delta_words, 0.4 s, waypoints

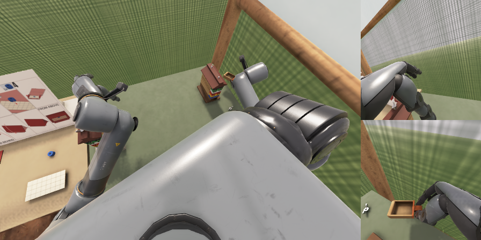R 331 545 508, -33 88 35, 88 14 46, 0, tips 16 35 123, 25 59 125, 6 45 64, -14 43 56. L -291 360 294, -11 82 56, 78 42 -46, 96, tips 17 13 122, 29 -106 123, 6 -107 125, -18 -107 121. Base. Camera 642, 0 91 42, 100 0 0

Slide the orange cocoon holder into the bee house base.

R right 5 down 3 near 91 tipnear 1 cw 22 close 1t504514496i499486495m500500500r500500500 L right 0m500500500 B500500500
